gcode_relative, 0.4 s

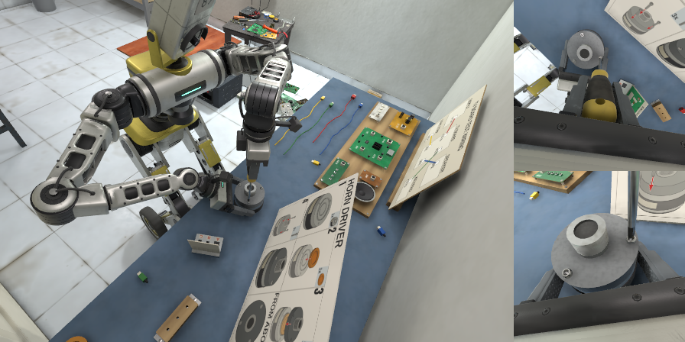R 439 -52 805, 56 66 -50, 76 -65 -1, 92. L 462 -80 994, 0 0 -100, 73 -68 0, 33. Base. Camera 749 -440 1538, -39 51 -77, 71 69 10

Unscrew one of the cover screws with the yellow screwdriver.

T1 G91 G1 X0.0 Y0.0 Z0.0 A0.0 B0.0 C0.0 S88.2
T2 G91 G1 X0.5 Y0.2 Z-0.2 A0.0 B-0.1 C-38.7 S17.6
